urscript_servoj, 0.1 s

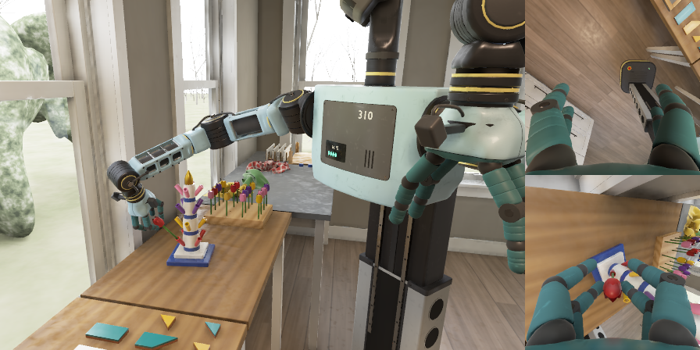R joints 58 63 -76 70 -119 100 -34, 396 -553 165, -42 -39 -82, -61 -54 58, 40, tips 19 -28 131, 19 28 131, -19 18 132, -19 -19 132. L joints 106 91 -73 132 -66 114 -44, 297 331 449, 0 0 -100, 0 -100 0, 112, tips 19 66 131, 19 -66 131, -19 -66 131, -19 66 131. Torso joints 812. Base. Camera 670 518 604, -52 -81 -26, -84 53 1
servoj([1.0108, 1.1046, -1.3268, 1.2164, -2.0756, 1.7401, -0.5914]) # right
rq_move(163) # right
set_thumb([0.019, -0.028, 0.131]) # right
set_index([0.019, 0.028, 0.131]) # right
set_middle([-0.019, 0.018, 0.132]) # right
set_ring([-0.019, -0.019, 0.132]) # right
servoj([1.8580, 1.5922, -1.2711, 2.3124, -1.1536, 1.9967, -0.7603]) # left
rq_move(0) # left
set_thumb([0.019, 0.066, 0.131]) # left
set_index([0.019, -0.066, 0.131]) # left
set_middle([-0.019, -0.066, 0.131]) # left
set_ring([-0.019, 0.066, 0.131]) # left
set_torso([0.812])
set_base([0.000, 0.000, 0.0000])

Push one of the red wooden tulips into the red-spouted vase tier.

servoj([0.9903, 1.1145, -1.3304, 1.2270, -2.0710, 1.7189, -0.5814]) # right
rq_move(162) # right
set_thumb([0.018, -0.028, 0.131]) # right
set_index([0.019, 0.029, 0.131]) # right
set_middle([-0.019, 0.001, 0.126]) # right
set_ring([-0.019, -0.004, 0.127]) # right
set_base([0.000, 0.000, 0.0003])
